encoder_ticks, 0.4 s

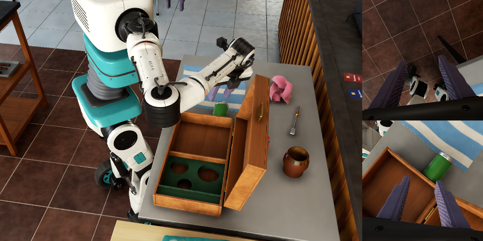R joints 93 110 -91 130 111 -82 -60, 266 -355 182, 6 38 -92, 98 -18 -1, 46. L joints 119 56 -122 105 -77 79 79, 449 300 178, 0 0 -100, 59 -81 0, 58. Torso joints 387. Base. Camera -312 -1118 973, 35 63 -69, 87 -49 0
3109,3299,1018,3530,3310,1119,1365,46,3396,2679,656,3238,1178,2941,2948,58,387,0,0,2048

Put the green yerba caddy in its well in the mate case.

3059,3105,1045,3569,3161,1056,1680,59,3400,2679,652,3238,1179,2940,3133,58,387,0,0,2048
